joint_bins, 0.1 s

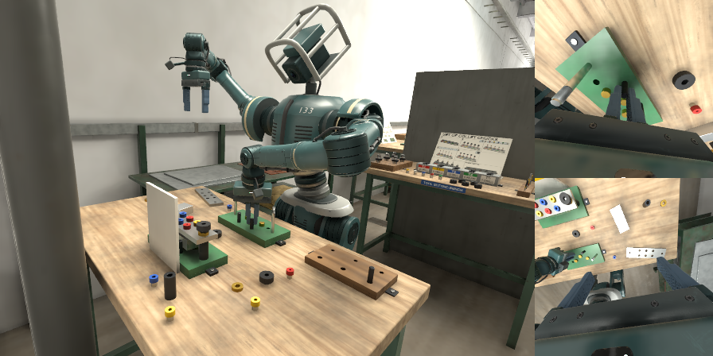R joints -12 128 44 114 -45 96 -134, 323 -263 376, 0 0 -100, 0 -100 0, 110. L joints 86 26 -102 120 -94 72 -41, 298 26 53, -12 -12 -98, 71 -71 0, 11. Torso joints 427. Base. Camera 854 651 402, -68 -69 -25, -72 69 5

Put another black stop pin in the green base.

128 128 128 128 128 128 128 255 128 128 128 128 128 128 128 60 128 128 128 128
